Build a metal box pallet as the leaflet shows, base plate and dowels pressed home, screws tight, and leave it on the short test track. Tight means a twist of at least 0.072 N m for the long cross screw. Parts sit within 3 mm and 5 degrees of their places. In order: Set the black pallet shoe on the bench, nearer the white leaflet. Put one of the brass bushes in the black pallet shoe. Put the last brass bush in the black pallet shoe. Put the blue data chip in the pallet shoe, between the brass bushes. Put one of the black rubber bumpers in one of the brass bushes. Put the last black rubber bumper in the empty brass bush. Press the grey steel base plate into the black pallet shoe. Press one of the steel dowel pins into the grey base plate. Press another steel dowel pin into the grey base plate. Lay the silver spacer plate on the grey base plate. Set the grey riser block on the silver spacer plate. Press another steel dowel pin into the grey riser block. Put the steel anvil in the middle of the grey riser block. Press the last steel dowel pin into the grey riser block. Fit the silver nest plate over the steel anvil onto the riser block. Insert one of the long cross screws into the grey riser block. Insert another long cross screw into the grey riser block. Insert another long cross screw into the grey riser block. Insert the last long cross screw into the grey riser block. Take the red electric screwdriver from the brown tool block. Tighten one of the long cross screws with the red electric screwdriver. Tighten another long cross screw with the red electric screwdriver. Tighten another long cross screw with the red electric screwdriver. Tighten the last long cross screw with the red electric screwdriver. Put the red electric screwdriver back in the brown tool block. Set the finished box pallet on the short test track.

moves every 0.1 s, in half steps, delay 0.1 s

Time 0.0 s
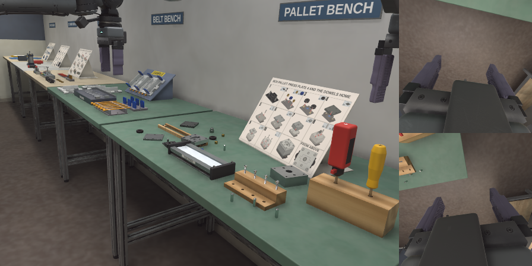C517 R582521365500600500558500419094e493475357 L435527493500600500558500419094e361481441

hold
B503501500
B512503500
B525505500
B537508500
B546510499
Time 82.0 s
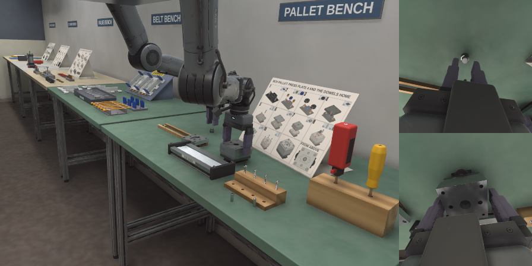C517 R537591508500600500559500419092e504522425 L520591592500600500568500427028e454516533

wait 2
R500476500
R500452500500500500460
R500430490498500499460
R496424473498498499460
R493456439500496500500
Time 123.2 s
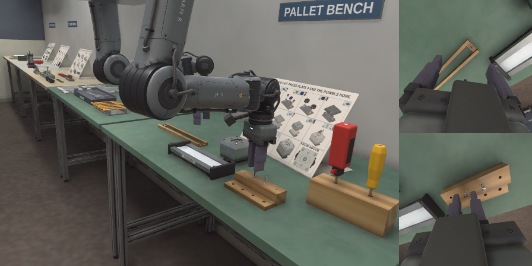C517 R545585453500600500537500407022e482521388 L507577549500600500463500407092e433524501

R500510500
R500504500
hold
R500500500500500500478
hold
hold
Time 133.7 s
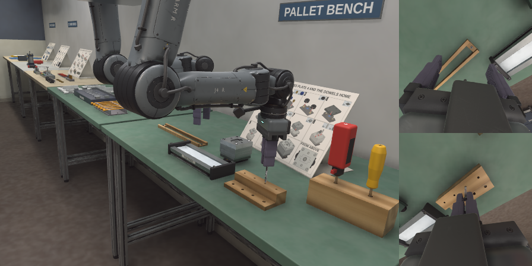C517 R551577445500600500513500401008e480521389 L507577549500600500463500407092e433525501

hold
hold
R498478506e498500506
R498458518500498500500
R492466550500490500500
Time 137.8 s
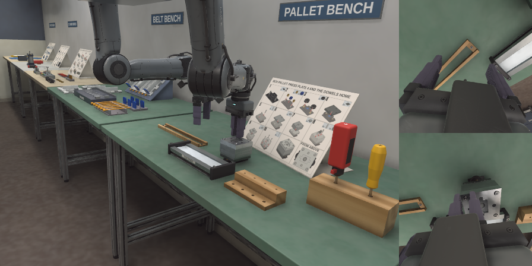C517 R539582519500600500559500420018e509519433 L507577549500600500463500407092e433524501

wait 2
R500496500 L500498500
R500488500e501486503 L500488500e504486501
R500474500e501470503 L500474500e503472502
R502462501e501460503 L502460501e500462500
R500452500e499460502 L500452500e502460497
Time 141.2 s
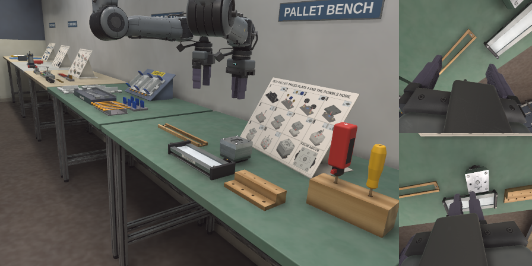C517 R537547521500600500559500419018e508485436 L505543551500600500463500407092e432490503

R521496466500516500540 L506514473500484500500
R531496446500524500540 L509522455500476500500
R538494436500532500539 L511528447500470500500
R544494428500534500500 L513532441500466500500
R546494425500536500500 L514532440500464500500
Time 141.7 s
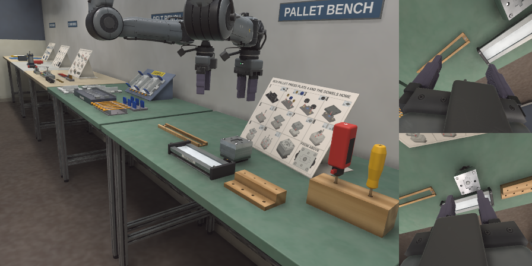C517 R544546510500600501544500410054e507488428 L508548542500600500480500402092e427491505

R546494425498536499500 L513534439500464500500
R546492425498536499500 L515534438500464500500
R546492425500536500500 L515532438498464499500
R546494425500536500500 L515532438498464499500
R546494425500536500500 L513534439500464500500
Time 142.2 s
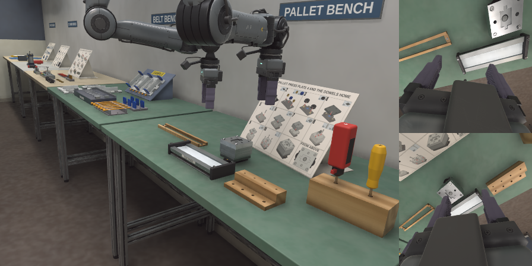C517 R557544489500600501510501401064e504490416 L512557525500600500516500401092e424491508

R546492425500538500500 L514532440500464500500
R546494425497538501500 L515532438500464500500
R546494425497536501500 L517534439501464498500
R546492425500536500500 L518534449502468494500
R546492425500536500500 L514534461504474491500
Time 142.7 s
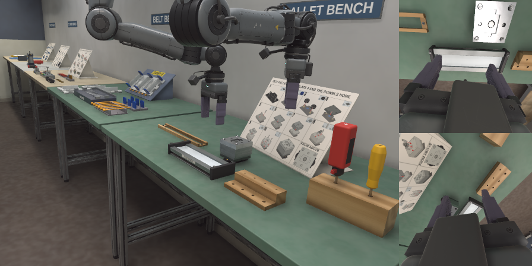C517 R570543468500600500475500403064e502490409 L516567507500600501549501413092e428491508

R545494427498536499500 L514526476511486483500
R548494426498536499500 L515516488520496475500
R546492425500536500500 L512512493522500471500
R545492427500536500500 L511512495521500469500
R543492430498534499500 L513512495521500469500
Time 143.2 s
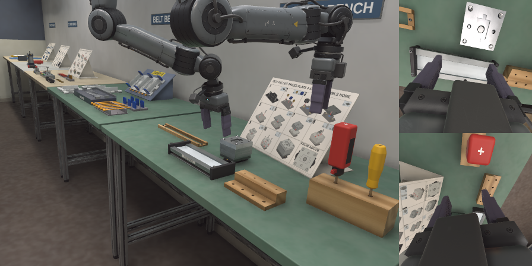C517 R583541447500600501443500418064e503490407 L520573501518597514560501420092e428490515

R538494436498530499500 L512514496522500471500
R532496449500524500500 L512514496522500471500
R522496464500516500500 L511512495522502471500
R510498482498508499500 L511512495521502473500
R503500495 L511510495520500475500
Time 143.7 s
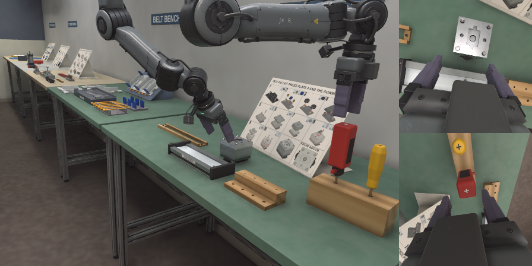C517 R592539432500600501424500435064e506490406 L523577500544584533560500420092e432490519

L507506497515500478500
L504504498509500487500
L503502499504500493500
hold
hold
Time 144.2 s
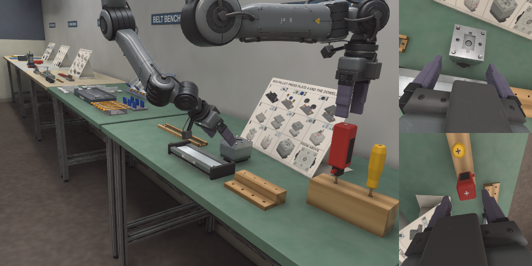C517 R593539431500600500423500436064e507490405 L525579499557571542559500420092e436490513

R497518501500498500500
R496538499 L502502501
R496552499502498501500 L508512506
R500560500 L519522508
R501564503 L524526511500502500500
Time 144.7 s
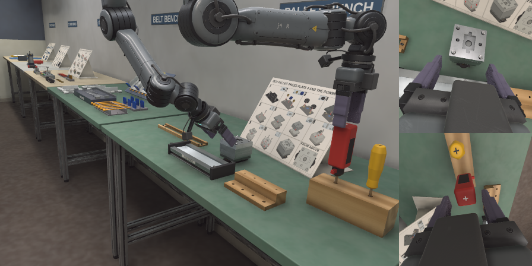C517 R592546431500600500424500435064e505490408 L525580500557571542559500420092e437490512

R500562500 L522528515
R497550501 L519526515
R501536498 L518520512
R503518499 L513510506
R500506500 L503504502
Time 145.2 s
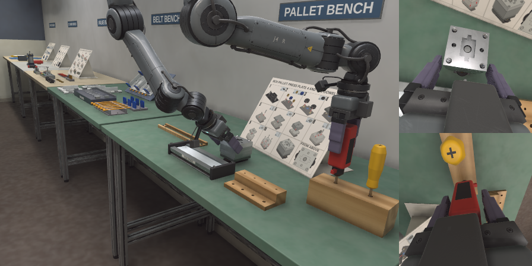C517 R592560431500600501424500435064e506490413 L531586503557571541559500419092e444489508

hold
R497500501500500500460 L497500501500500500460
R500498500500500500460 L498500499500500500460
R500500500500500500460 L500500500500500500460
hold
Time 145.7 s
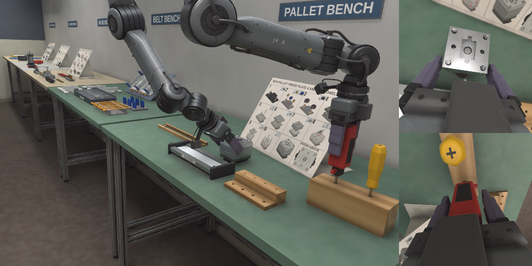C517 R592562431500600501424500435064e506490413 L532587504557571541559500419092e444489507

L500500500500500500460
R500498500500500500460 L501500498500500500490
R500498500500500500490 L501500498500500500490
R500498500500500500490 L500500500500500500490
R500498500500500500490
hold
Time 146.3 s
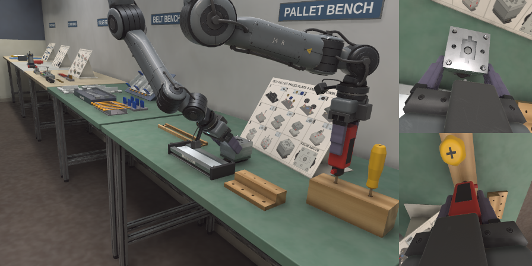C517 R592562431500600501424501435046e506490413 L532587504557571541559500419080e444489507

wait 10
R503498499
hold
hold
hold
R500476500
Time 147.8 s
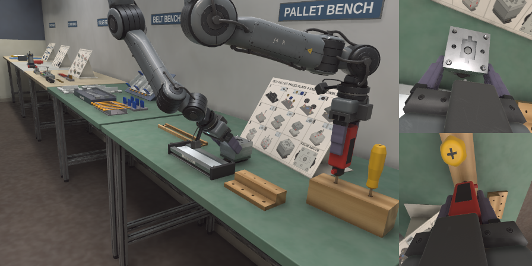C517 R592562431500600501424500435046e506490413 L532587504557571541559500419080e444489507

R500452500
R500434500
R501424498
R501428498
R499444504
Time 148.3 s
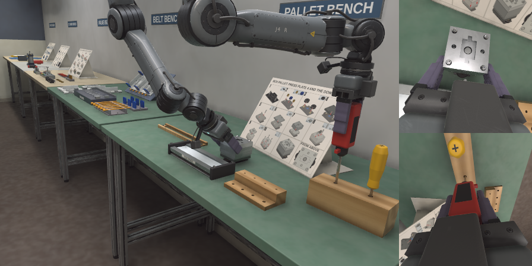C517 R592547431500600501424501435046e505490409 L532587504557571541559500419080e444489507

R491468520499496502500
R479488539499490502500
R466496557500482500500
R455496573500478500500
R450496585500476500500
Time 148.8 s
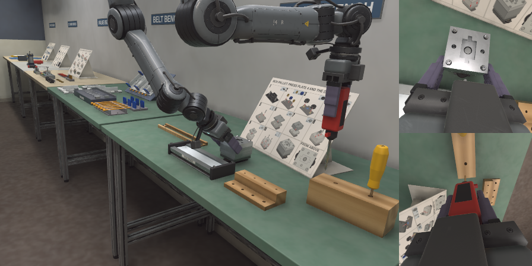C517 R586541441500600500431500428046e505490406 L532587504557571541559500419080e444489507

R451494587500474500500
R449496589502474501500
R448496591502474501500
R448494591502474501500
R449494589500474500500
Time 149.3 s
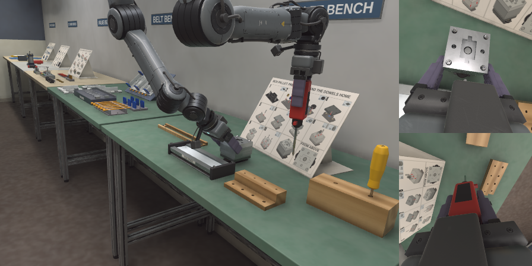C517 R573540463500600500449500414046e504490407 L532587504557571541559500419080e444489507

R449496589500474500500
R449494589502474501500
R448494591502476501500
R449494589500476500500
R451494583500476500500
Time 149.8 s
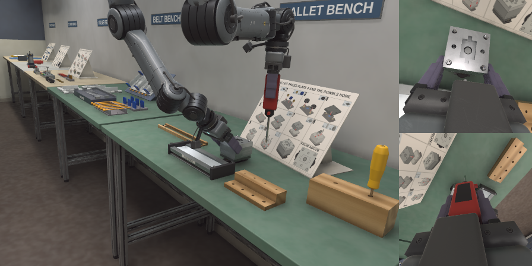C517 R557539491500600500474499404046e507490415 L532587504557571541559500419080e444489507

R458498573502478501500
R470508552502486501500
R484516528500492500500
R493512510
hold
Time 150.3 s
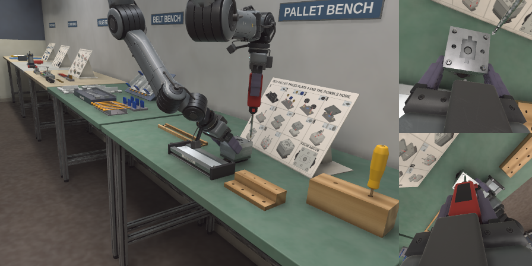C517 R548541505499600499488499401046e508488425 L532587504557571541559500419080e444489507

hold
hold
R499502504
R499506509
R497508508
R499512502
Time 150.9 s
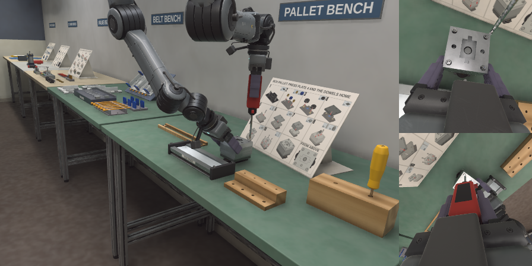C517 R548542506499600500488499401046e508488426 L532587504557571541559500419080e444489507

R498512499
R498510499
R499512497
R498516496
hold
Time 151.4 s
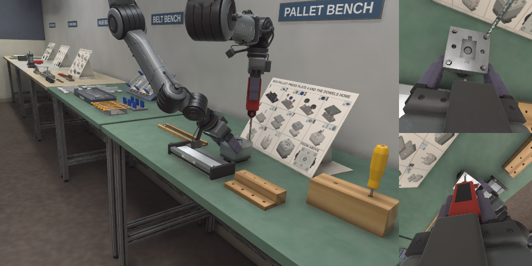C517 R548544507499600499488499401046e508488427 L532587504557571541559500419080e444488507

R496518495503500499500
hold
hold
R498518496
hold
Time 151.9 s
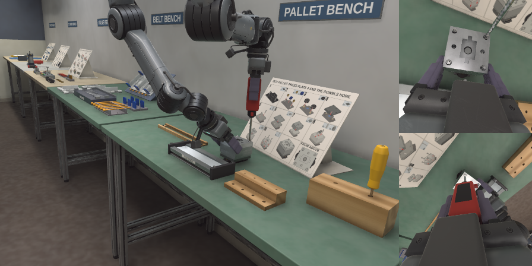C517 R548545507500600500488500401046e507488426 L532587504557571542559500419080e444489507

hold
R498518496
hold
hold
R496518495
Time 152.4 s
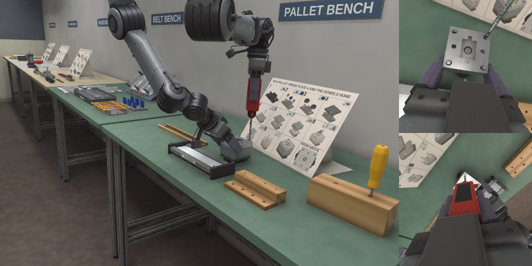C517 R548545507499600500488500401046e507488426 L532587504557571542559500419080e444489507

hold
R496518495
R498520496500500500500
hold
hold
